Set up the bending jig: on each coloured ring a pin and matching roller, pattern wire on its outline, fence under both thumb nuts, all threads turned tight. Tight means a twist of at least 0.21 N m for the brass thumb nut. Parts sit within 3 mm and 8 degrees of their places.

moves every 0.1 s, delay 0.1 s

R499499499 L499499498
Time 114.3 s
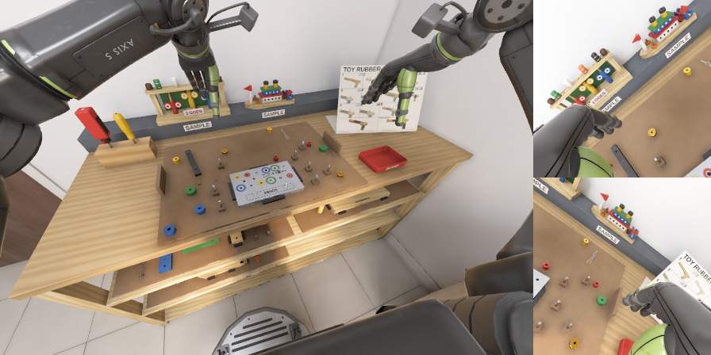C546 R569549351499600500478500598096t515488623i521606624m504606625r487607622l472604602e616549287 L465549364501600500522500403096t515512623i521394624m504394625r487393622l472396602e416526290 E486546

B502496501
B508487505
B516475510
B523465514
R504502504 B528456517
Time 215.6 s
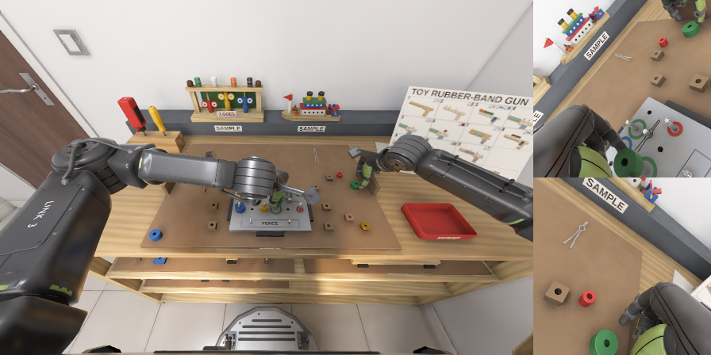C546 R579612352500600499521501598026t515518624i515575625m506543574r490540566l478539559e622567268 L506605327500600504463503407015t514474624i515433625m507455563r490457556l478458551e420557310 E500546

Lt504468488
hold
hold
hold
R497498499 L498499499
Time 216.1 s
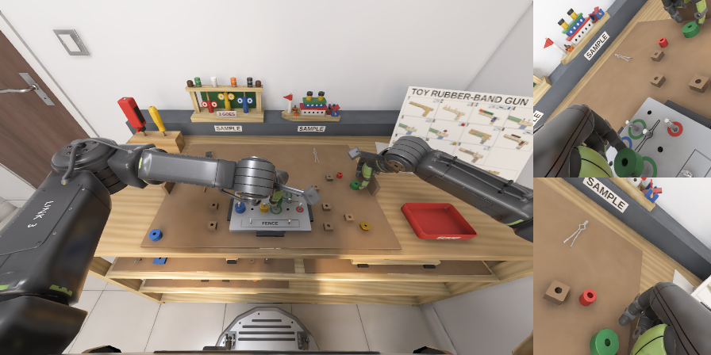C546 R579612352500600500521500598026t515518624i515575625m506543574r490540566l478539559e622567268 L506605327500600504463503407015t514474624i515433625m507455563r490457556l478458551e420557310 E500546

L497499499
hold
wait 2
L500500499
L500500499499500499500
L500500499498500499500
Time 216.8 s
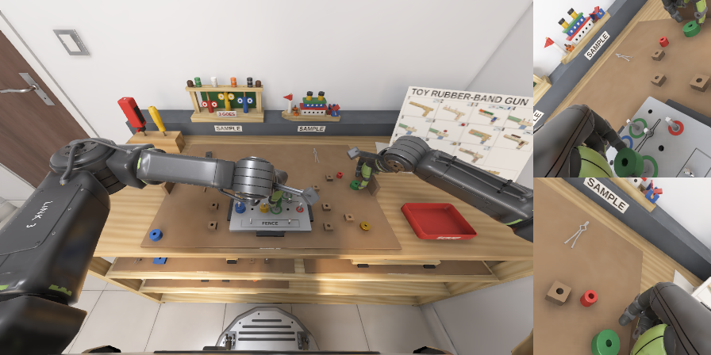C546 R579612352500600500521500598026t515518624i515575625m506543574r490540566l478539559e621567268 L505605327500600504463503407015t515474624i515433625m507455563r490457556l478458551e419557310 E500546

L500500500498500499500
L500501500
R498500498 L499502500
R497504498 L498501500
R496508497 L498501500
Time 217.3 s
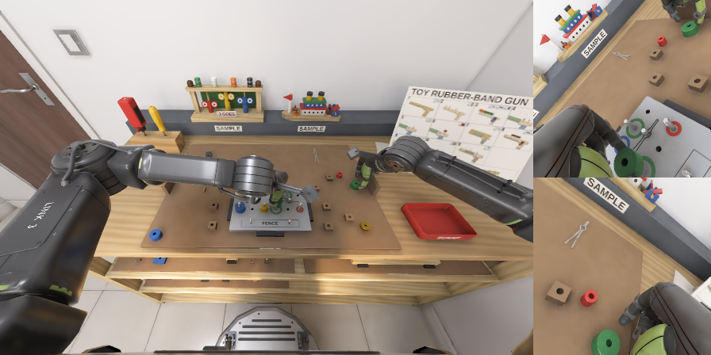C546 R579612352500600500521500598026t515518624i515575625m506543574r490540566l478539559e621567268 L506606328501600501463501407015t515474624i515433625m507455563r490457556l478458551e419558310 E500546

R497509498 L499502500
R499507499 L499502499
L499501498
R499500499
hold
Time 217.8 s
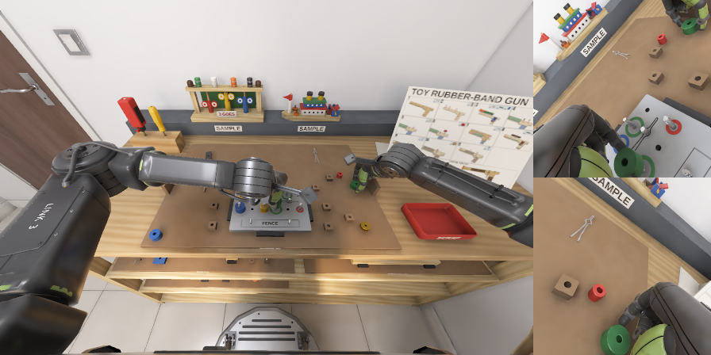C546 R578616352500600500521500598026t515518624i515575625m506543574r490540566l478539559e621569268 L506607328501600501463501407015t515474624i515433625m507455563r490457556l478458551e419559309 E500546

Rt500504500i500495500
hold
Rt500504500i500495500
Rt500504500i500495500
Ri500495500
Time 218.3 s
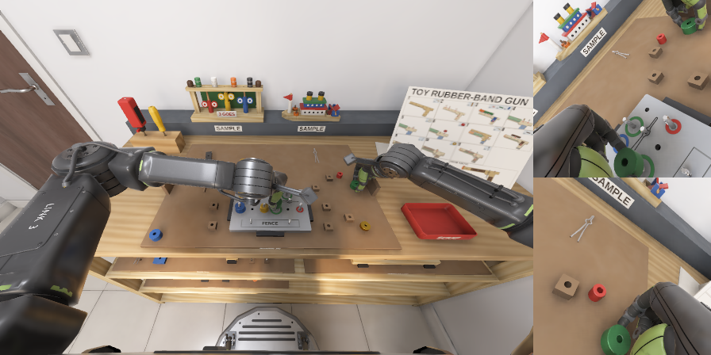C546 R578616352500600500521500598021t515521624i515571625m506543574r490540566l478539559e621569268 L506607328501600501463501407015t515474624i515433625m507455563r490457556l478458551e419559309 E500546

Rt500503500i500495500
Rt500505499i500494498
Rt501518496i502482495m500500498r500501498l501500498
Rt503530490i505472489m500500497r500500497
Rt503533488i505469487m500500497l501500497
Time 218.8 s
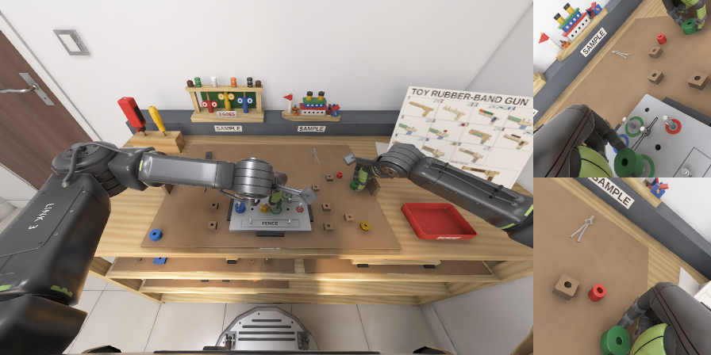C546 R578616352500600500521500598017t515523624i515567625m506543574r490540566l479539559e621569268 L506607328501600501463501407015t515474624i515433625m507455563r490457556l478458551e419559309 E500546

Rt504533488i504468487m500500497r500500497
Ri500468486m500500497r500500497l501500498
Rt508531489i501468486m500500497r500500497l500500498
Rt508532488m500500497r500500497l500500498
hold
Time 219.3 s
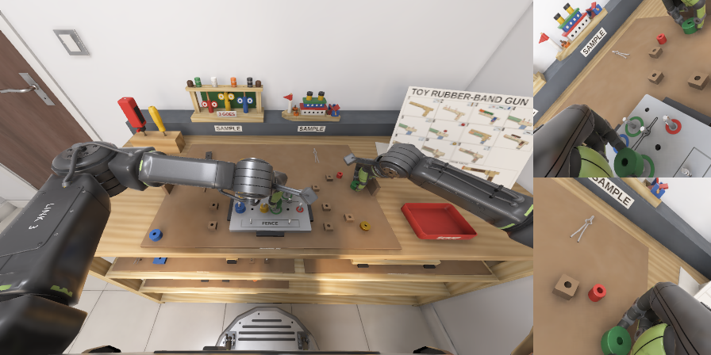C546 R578616352500600500521500598015t514525624i515566625m506543569r490540561l479540555e621569268 L506607328501600501463501407015t515474624i515433625m507455563r490457556l478458551e419559309 E500546

Rm500500497r500501497l500501498 L500500499
L500506499
Rm500500497l500501498 L499512499
L499513499
Rm500501498r499501499l500501498 L499511499t503475492i505525491
